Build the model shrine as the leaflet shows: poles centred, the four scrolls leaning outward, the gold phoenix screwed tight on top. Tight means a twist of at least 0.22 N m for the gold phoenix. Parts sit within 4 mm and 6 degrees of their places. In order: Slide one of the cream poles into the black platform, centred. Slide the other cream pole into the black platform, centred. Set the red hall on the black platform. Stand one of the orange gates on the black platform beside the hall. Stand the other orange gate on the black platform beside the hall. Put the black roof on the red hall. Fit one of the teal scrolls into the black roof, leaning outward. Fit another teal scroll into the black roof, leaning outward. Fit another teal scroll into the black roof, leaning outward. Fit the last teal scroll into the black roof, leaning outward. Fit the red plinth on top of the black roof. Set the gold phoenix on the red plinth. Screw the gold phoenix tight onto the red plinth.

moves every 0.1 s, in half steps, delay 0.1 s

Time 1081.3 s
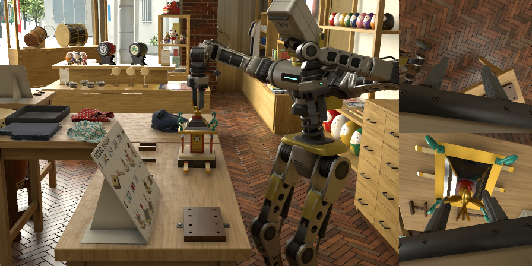C514 R499596755500600500541500409057e512542826 L594579615520597485439500420060e652544630

hold
R500500500500496500527
R500500500500472500500
R500500500500442500500
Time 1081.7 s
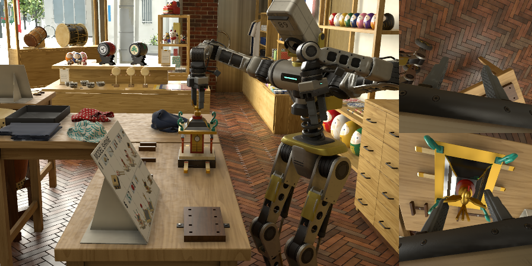C514 R498596755500600500547500412084e512542826 L594579615520597485439500420060e652544630

R500500500500416500500
R500500500500400500500e498504499
R500500500500392500500
R500500500499392502500
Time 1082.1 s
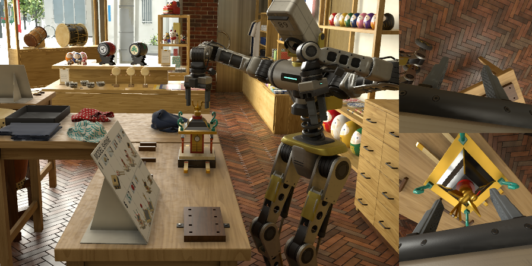C514 R498596755500600500593500463084e511543826 L594579615520597485439500420060e652544630

R500500500499392502500e500504500
R500500500500392500500
R500500500500390500500
R500500500500390500500
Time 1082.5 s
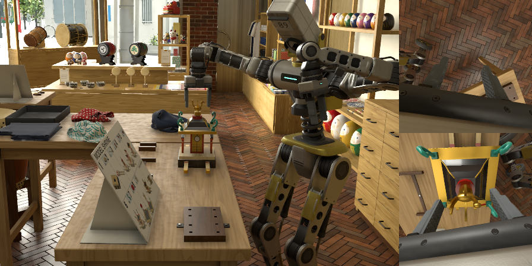C514 R498596755500600500591500541084e511545826 L594579615520597485439500420060e652544630

R502500501500392500500e498504499
R500500500500392500500
R500500500500392500500
R500500500500392500500e498504499
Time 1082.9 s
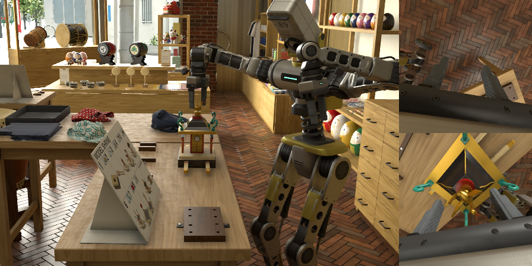C514 R499596755500600500534500594084e511546826 L594579615520597485439500420060e652544630

R500500500500392500500
R500500500500394500500
R500502500500406500500
R500500500500430500473e500500500
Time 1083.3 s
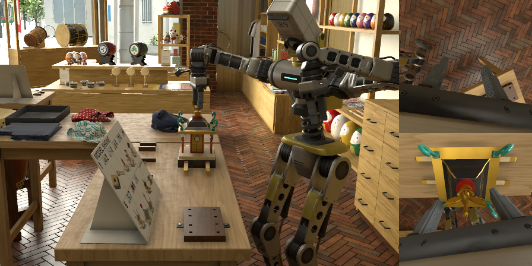C514 R499596755500600500468500595084e511547826 L594579615520597485439500420060e652544630

R500500500500486500500
R500498500500542500500
R500500500500582500500
R500500500500600500500e501494498
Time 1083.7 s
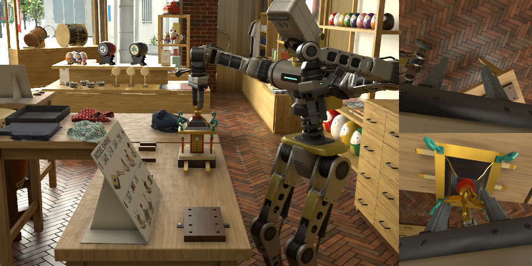C514 R499596755501600500478500598057e511547826 L594579615520597485439500420060e652544630

R500500500500608500500
R500500500500610500500
R500500500500610500500e503490500
R500500500500608500500
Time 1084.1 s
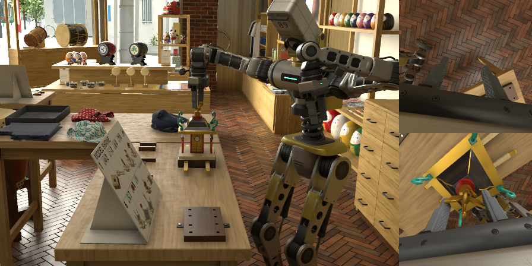C514 R499596755500600500555500584057e511546826 L594579615520597485439500420060e652544630

R500500500500608500500
R500500500500610500500
R500500500500610500500e503490500
R500500500500608500500
